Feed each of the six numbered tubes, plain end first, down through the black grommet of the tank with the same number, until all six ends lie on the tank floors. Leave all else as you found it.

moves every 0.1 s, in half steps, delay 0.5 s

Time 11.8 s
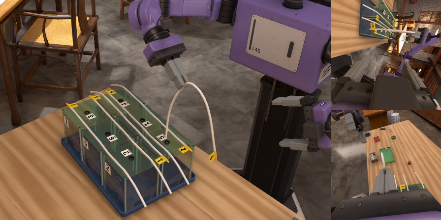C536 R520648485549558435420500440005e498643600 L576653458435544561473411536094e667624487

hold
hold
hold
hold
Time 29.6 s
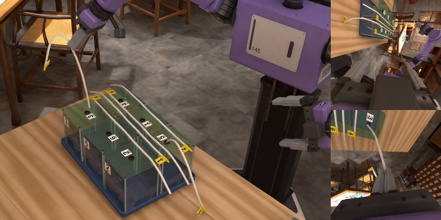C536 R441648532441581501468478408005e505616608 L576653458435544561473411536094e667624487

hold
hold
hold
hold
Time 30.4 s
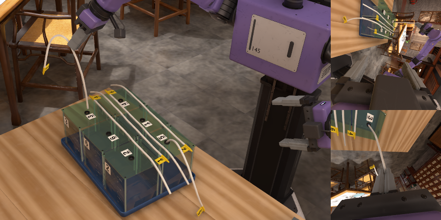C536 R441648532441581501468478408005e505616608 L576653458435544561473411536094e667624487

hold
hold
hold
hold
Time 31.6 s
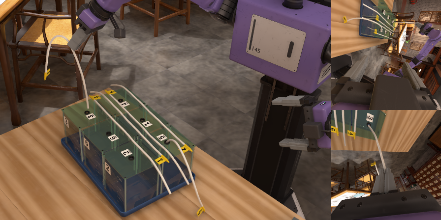C536 R441648532441581501468478408005e505616608 L576653458435544561473411536094e667624487

hold
hold
hold
hold
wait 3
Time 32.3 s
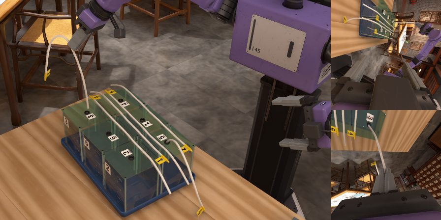C536 R441648532441581501468478408005e505616608 L576653458435544561473411536094e667624487

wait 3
R500502500
R497504501
R497506501
R497506501
R497506501
R497506501
R497506501
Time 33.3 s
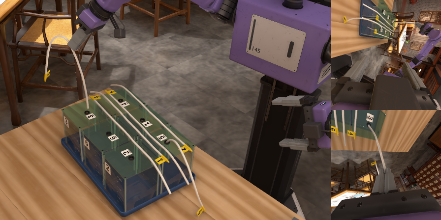C536 R441649531441581501468478408005e505616608 L576653458435544561473411536094e667624487

R497506501
R498506499
R498506499
R500508500
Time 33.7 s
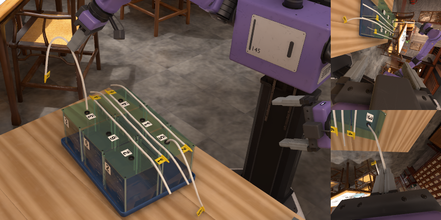C536 R440650531441581501468478408005e505617608 L576653458435544561473411536094e667624487

R500510500
R501514503
R501520503
R501522503
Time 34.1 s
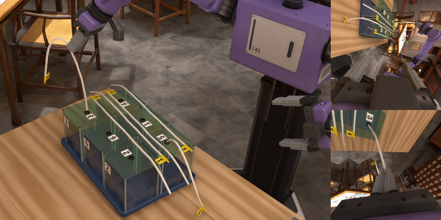C536 R440651531441581501468478408005e505617608 L576653458435544561473411536094e667624487

R501524503
R501518503
hold
hold
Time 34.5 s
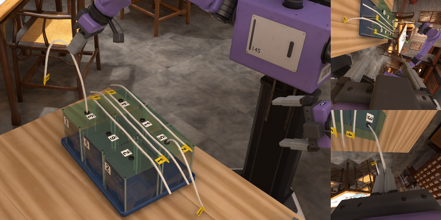C536 R440652531441581501468478408005e504618608 L576653458435544561473411536094e667624487

hold
hold
hold
R502512501
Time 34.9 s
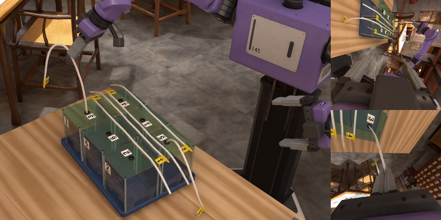C536 R440655532441581501468478408005e503619609 L576653458435544561473411536094e667624487

R501528503
R502552504
R504574505
R507592504e476536518
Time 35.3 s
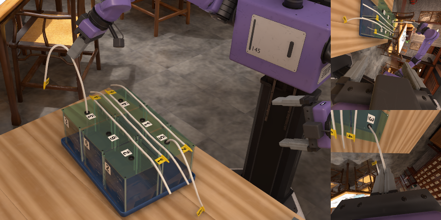C536 R440656532441581501468478408005e503619609 L576653458435544561473411536094e667624487

R509604501
R513606499
R515604496
R516596494
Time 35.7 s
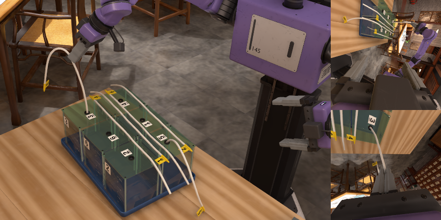C536 R440660532441581501468478408005e502620610 L576653458435544561473411536094e667624487

R517584492
R516566494
R512548493
R508528496
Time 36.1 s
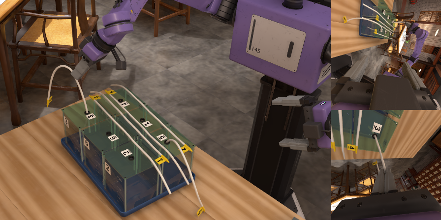C536 R441676532441581501468478408005e499625612 L576653458435544561473411536094e667624487

hold
R503506499
hold
hold
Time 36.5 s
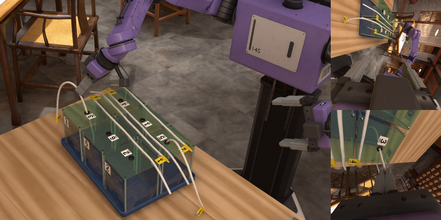C536 R444688531441581501468478408005e497630611 L576653458435544561473411536094e667624487

hold
R500500500500500500510
R500500500500500500509
hold
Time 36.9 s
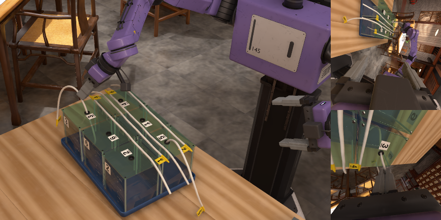C536 R445691531441581501468478408005e497631611 L576653458435544561473411536094e667624487

hold
hold
hold
hold
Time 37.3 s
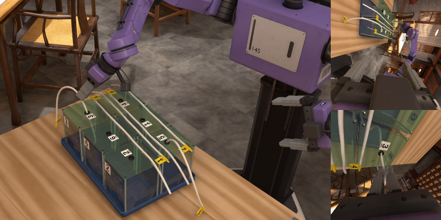C536 R445691531441581501468478408015e497631611 L576653458435544561473411536094e667624487

hold
hold
hold
hold
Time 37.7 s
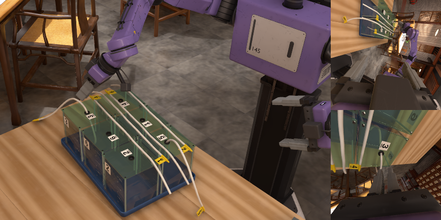C536 R445691531441581501468478408014e497631611 L576653458435544561473411536094e667624487

hold
hold
hold
hold
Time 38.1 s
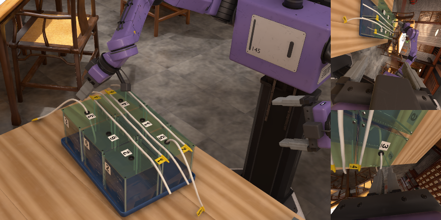C536 R445691531441581501468478408014e497631611 L576653458435544561473411536094e667624487

R507488500
R520472499
R542448492498502499500
R566430481496506492500
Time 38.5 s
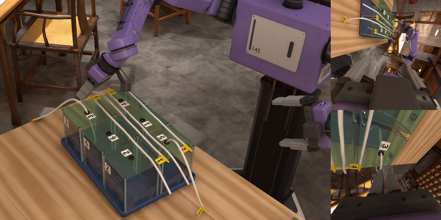C536 R445691531441581501468478408014e497631611 L576653458435544561473411536094e667624487

R596426461491512484500
R623436443488518475500
R644462423485526468500
R653488413482532462500
R659514407482538454500
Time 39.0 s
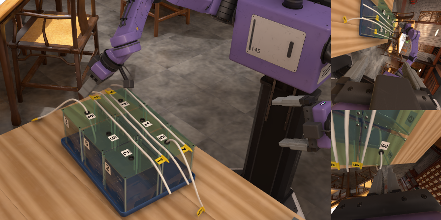C536 R448687530441581501468477408014e497629611 L576653458435544561473411536094e667624487

R654532408483544450500
R637552419485548444500
R615566433486552442500
R580578453490548447500
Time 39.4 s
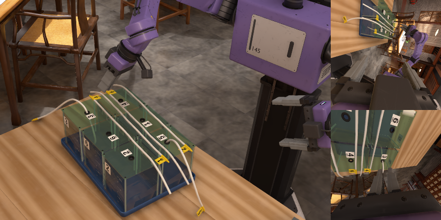C536 R466677522452588500456476413014e502624606 L576653458435544561473411536094e667624487

R552582470493540457500
R527574485496526471500
R513560492
R504538498
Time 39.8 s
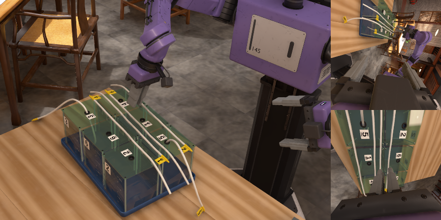C536 R489682508476597501433484428014e507627593 L576653458435544561473411536094e667624487

hold
hold
hold
hold
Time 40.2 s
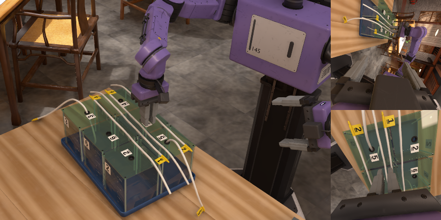C536 R497694504498600500417499444014e508636587 L576653458435544561473411536094e667624487

R502508501
R502516501500502500500
R502526501
R502530501
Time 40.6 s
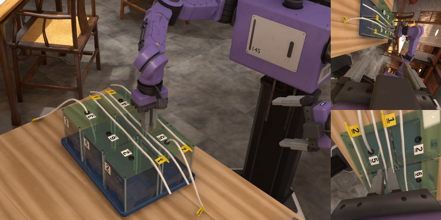C536 R498697503500600500417500445014e508639587 L576653458435544561473411536094e667624487

R500528500
R500522500
R500514500
hold
hold
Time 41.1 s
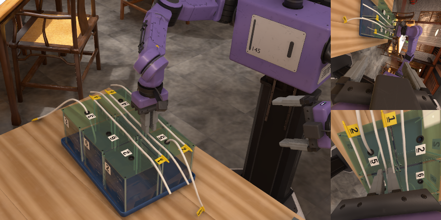C536 R498700503500600500416500445014e507640587 L576653458435544561473411536094e667624487

R499502502
R499502502500500500492
hold
hold
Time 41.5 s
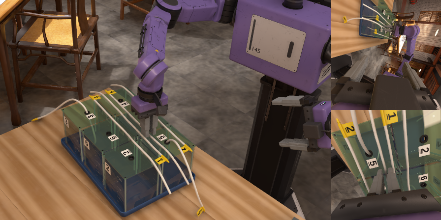C536 R498703503500600500416500445014e507642587 L576653458435544561473411536094e667624487

hold
R500500500500500500497
hold
hold
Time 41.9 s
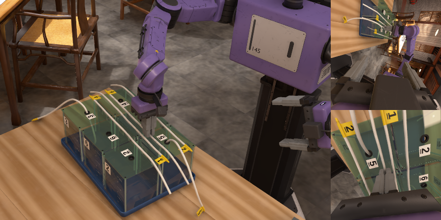C536 R498704503500600500416500445005e507642587 L576653458435544561473411536094e667624487

R500478500500500500507
R500450500
R500404500502498501500
R502366501503496502500
R499338502507492504500
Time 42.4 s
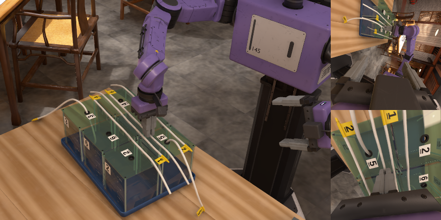C536 R498704503500600500416500445005e507642587 L576653458435544561473411536094e667624487

R498324503510486507500
R493318517517478511500
R495318533522468517500
R490330551528460523500
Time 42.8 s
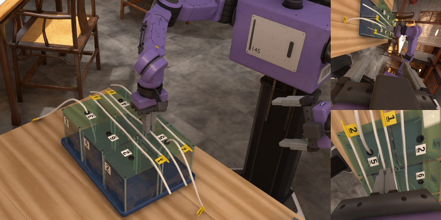C536 R498698503500600500416500445005e508639587 L576653458435544561473411535094e667624487

R482348558530452530500
R465378551533444537500
R445408535533438544500
R421442507533434551500
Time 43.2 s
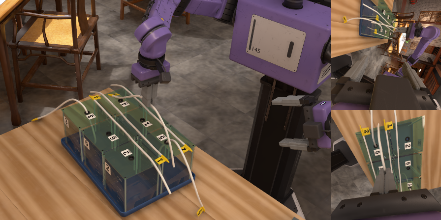C536 R497673504497600504420500440005e515628584 L576653458435544561473411536094e667624487

R402468480531432555500 L498500499
R389486454524432557500
R383494438518432556500
R384498432512438554500
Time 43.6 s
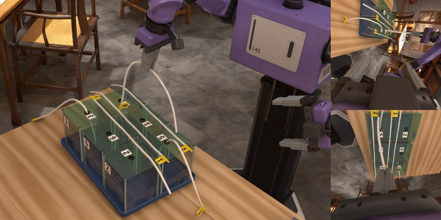C536 R495651510483598514433499426005e526616582 L576653458435544561473411536094e667624487

R391502433506444548500
R405508448503452543500
R421516466500460536500
R439526480497468527500
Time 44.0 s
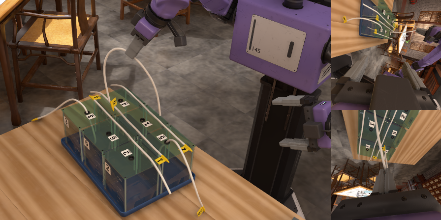C536 R482641511450585517467500406005e530615580 L576653458435544561473411536094e667624487

R453536490498476518500
R467540495
R479538495499492504500
R489530498499496502500
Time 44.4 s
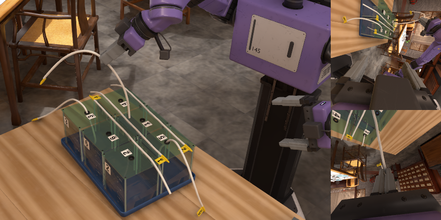C536 R465641501426568503496501400005e527619579 L576653458435544561473411536094e667624487

R496522499
hold
hold
hold
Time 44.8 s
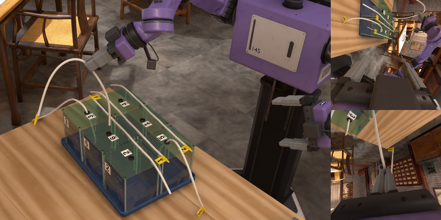C536 R456646499419558492511500401005e520619585 L576653458435544561473411536094e667624487

hold
hold
hold
hold
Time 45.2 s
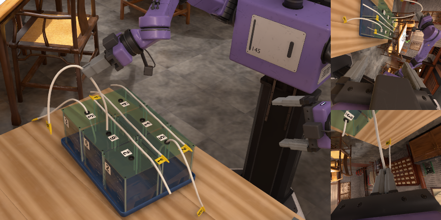C536 R455650498419557490512500401005e518620586 L576653458435544561473411535094e667624487

hold
hold
hold
hold
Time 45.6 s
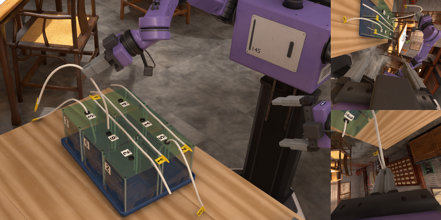C536 R455650498419558490512500401005e518620586 L576653458435544561473411536094e667624487

hold
hold
hold
hold
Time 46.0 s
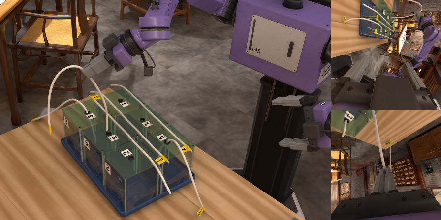C536 R455650499419558490512500401005e518620586 L576653458435544561473411536094e667624487

hold
hold
hold
hold
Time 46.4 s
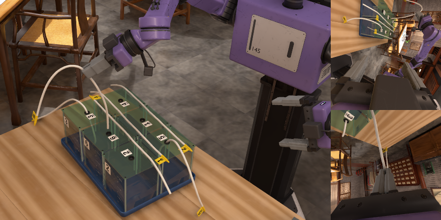C536 R455650499419558490512500401005e518620586 L576653458435544561473411536094e667624487

hold
hold
hold
hold
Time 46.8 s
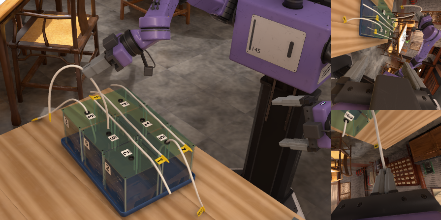C536 R455650498419558490512500401005e518620586 L576653458435544561473411536094e667624487

hold
hold
hold
hold
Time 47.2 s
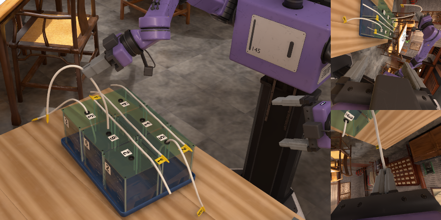C536 R455650498419558490512500401005e518620586 L576653458435544561473411536094e667624487

hold
hold
hold
hold
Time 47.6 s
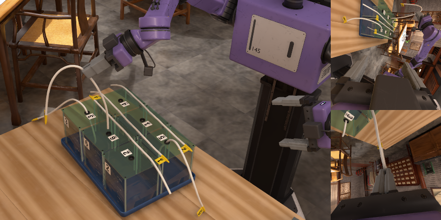C536 R455650499419558490512500401005e518620586 L576653458435544561473411536094e667624487

hold
hold
hold
hold
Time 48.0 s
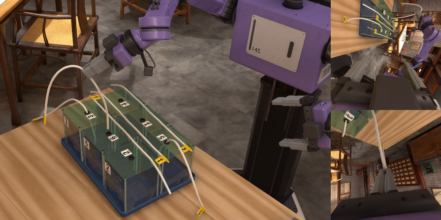C536 R455650499419558490512500401005e518620586 L576653458435544561473411536094e667624487

hold
hold
hold
hold
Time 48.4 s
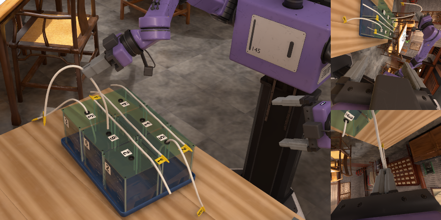C536 R455650499419558490512500401005e518620586 L576653458435544561473411536094e667624487

hold
hold
hold
hold
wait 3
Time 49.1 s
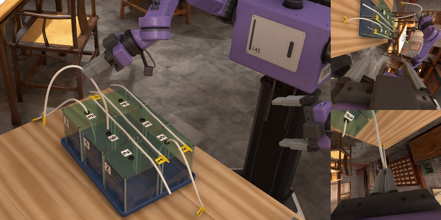C536 R455650499419558490512500401005e518620586 L576653458435544561473411536094e667624487

R500502500
R501504498
R501506498
R501506498
R501506498
R503506499
R503506499
R502506501
R500506500
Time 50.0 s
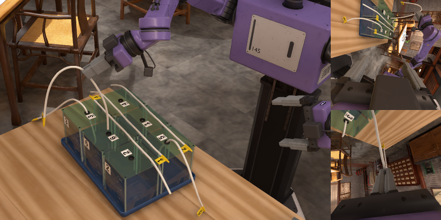C536 R455650498419558490512500401005e518620586 L576653458435544561473411536094e667624487

R500508500
R500508500
R500510500
R501514503e491508503
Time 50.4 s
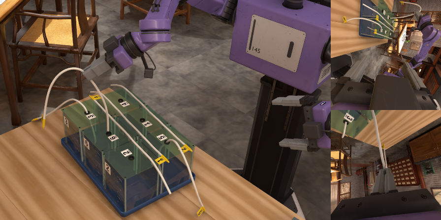C536 R455651498419558490513500401005e518620586 L576653458435544561473411536094e667624487

R501520503
R501524503
R498524503
R499518502
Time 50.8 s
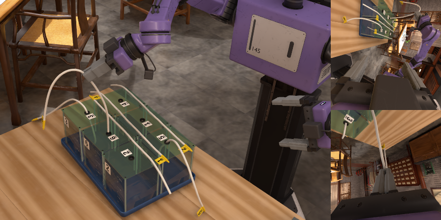C536 R455653498419558490512500401005e518620586 L576653458435544561473411536094e667624487

R501510503
hold
hold
hold
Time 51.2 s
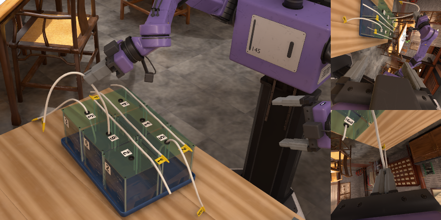C536 R456655498419557490513500401005e517622586 L576653458435544561473411536094e667624487

hold
hold
R500512500
R501528503
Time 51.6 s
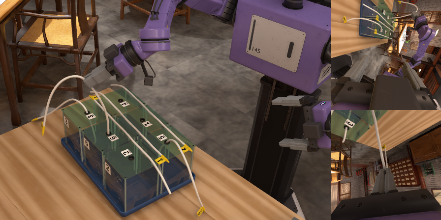C536 R455657498419558490512500401005e516622587 L576653458435544561473411536094e667624487

R501552506
R504574508
R509592508
R513604509
